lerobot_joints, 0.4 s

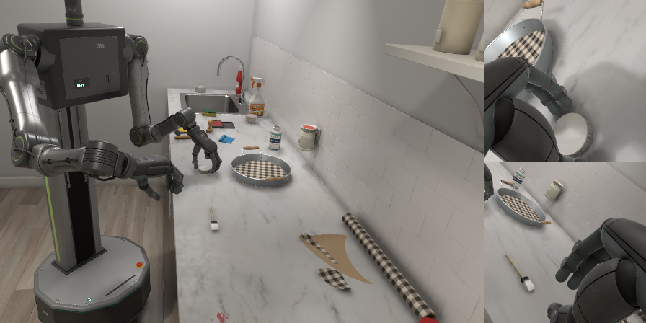R joints 50 28 59 83 -90 -67, 770 -242 1129, 8 37 -93, 19 91 38, 28, tips 18 33 148, 25 78 149, 5 79 149, -15 79 145, -33 82 130. L joints 1 1 126 -8 -90 13, 510 283 932, 0 0 -100, -97 -26 0, 68, tips 18 -13 148, 28 -98 149, 7 -99 149, -12 -48 79, -25 -46 71. Torso joints 891. Camera 1440 -909 1667, -48 78 -42, 83 55 8
{"right_j1.pos": 49.9, "right_j2.pos": 28.1, "right_j3.pos": 58.9, "right_j4.pos": 82.7, "right_j5.pos": -90.5, "right_j6.pos": -67.2, "right_grip.pos": 24, "right_thumb_x.pos": 17.9, "right_thumb_y.pos": 33.0, "right_thumb_z.pos": 147.8, "right_index_x.pos": 25.3, "right_index_y.pos": 78.4, "right_index_z.pos": 148.8, "right_middle_x.pos": 4.5, "right_middle_y.pos": 78.7, "right_middle_z.pos": 149.0, "right_ring_x.pos": -14.8, "right_ring_y.pos": 79.5, "right_ring_z.pos": 145.2, "right_little_x.pos": -33.3, "right_little_y.pos": 81.6, "right_little_z.pos": 129.9, "left_j1.pos": 0.9, "left_j2.pos": 1.5, "left_j3.pos": 125.5, "left_j4.pos": -7.7, "left_j5.pos": -90.0, "left_j6.pos": 13.4, "left_grip.pos": 60, "left_thumb_x.pos": 17.8, "left_thumb_y.pos": -12.6, "left_thumb_z.pos": 148.2, "left_index_x.pos": 28.1, "left_index_y.pos": -98.5, "left_index_z.pos": 149.4, "left_middle_x.pos": 7.4, "left_middle_y.pos": -98.8, "left_middle_z.pos": 149.1, "left_ring_x.pos": -11.7, "left_ring_y.pos": -47.6, "left_ring_z.pos": 78.8, "left_little_x.pos": -25.0, "left_little_y.pos": -46.4, "left_little_z.pos": 71.1, "t1.pos": 891.3}

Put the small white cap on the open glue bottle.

{"right_j1.pos": 49.9, "right_j2.pos": 28.1, "right_j3.pos": 58.9, "right_j4.pos": 82.7, "right_j5.pos": -90.5, "right_j6.pos": -67.2, "right_grip.pos": 24, "right_thumb_x.pos": 18.0, "right_thumb_y.pos": 33.1, "right_thumb_z.pos": 147.8, "right_index_x.pos": 25.3, "right_index_y.pos": 78.3, "right_index_z.pos": 148.8, "right_middle_x.pos": 4.6, "right_middle_y.pos": 78.2, "right_middle_z.pos": 148.9, "right_ring_x.pos": -14.8, "right_ring_y.pos": 80.2, "right_ring_z.pos": 145.2, "right_little_x.pos": -33.3, "right_little_y.pos": 81.3, "right_little_z.pos": 129.9, "left_j1.pos": 0.7, "left_j2.pos": 1.3, "left_j3.pos": 125.3, "left_j4.pos": -7.9, "left_j5.pos": -89.6, "left_j6.pos": 13.3, "left_grip.pos": 60, "left_thumb_x.pos": 17.9, "left_thumb_y.pos": -12.2, "left_thumb_z.pos": 148.2, "left_index_x.pos": 28.1, "left_index_y.pos": -97.9, "left_index_z.pos": 149.4, "left_middle_x.pos": 7.5, "left_middle_y.pos": -98.5, "left_middle_z.pos": 149.1, "left_ring_x.pos": -11.2, "left_ring_y.pos": -47.6, "left_ring_z.pos": 78.9, "left_little_x.pos": -25.0, "left_little_y.pos": -46.4, "left_little_z.pos": 70.6, "t1.pos": 891.3}
